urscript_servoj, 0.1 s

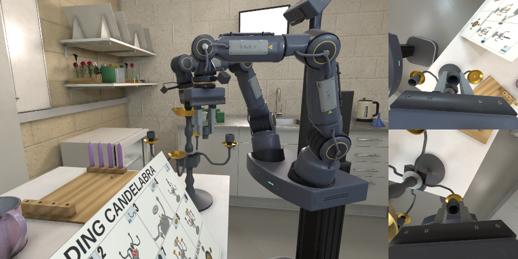R joints -41 39 -27 65 0 96 19, 479 -59 1178, -17 0 -99, 0 -100 0, 28. L joints -13 27 0 68 -21 91 115, 513 202 1194, -1 3 -100, 98 19 0, 28. Torso joints 573. Base. Camera 724 815 1330, -27 -94 -20, -96 28 -1
servoj([-0.7172, 0.6787, -0.4669, 1.1274, 0.0081, 1.6677, 0.3336]) # right
rq_move(191) # right
servoj([-0.2290, 0.4737, 0.0066, 1.1803, -0.3690, 1.5875, 2.0079]) # left
rq_move(190) # left
set_torso([0.573])
set_base([0.000, 0.000, 0.0000])

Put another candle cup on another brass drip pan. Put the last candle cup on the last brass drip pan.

servoj([-0.7177, 0.6791, -0.4665, 1.1275, 0.0080, 1.6662, 0.3347]) # right
rq_move(254) # right
servoj([-0.2350, 0.5958, -0.0562, 1.0151, -0.3245, 1.6078, 2.2566]) # left
rq_move(255) # left
set_base([0.000, 0.000, 0.0001])
